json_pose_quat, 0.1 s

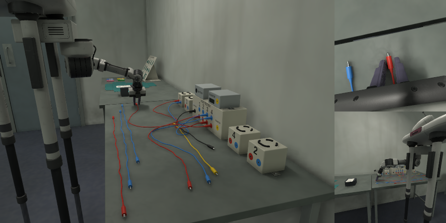R 540 477 837, -1 43 -90, 100 3 0, 20. Base. Camera 349 -1072 1239, 25 93 -29, 97 -26 -1
{"arm": {"position": [0.540, 0.477, 0.837], "rotation": [0.157, -0.680, -0.700, -0.152], "gripper": 0.020}, "base": [0.000, 0.000, 0.000]}

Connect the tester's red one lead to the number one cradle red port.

{"arm": {"position": [0.540, 0.477, 0.834], "rotation": [0.157, -0.681, -0.699, -0.152]}}
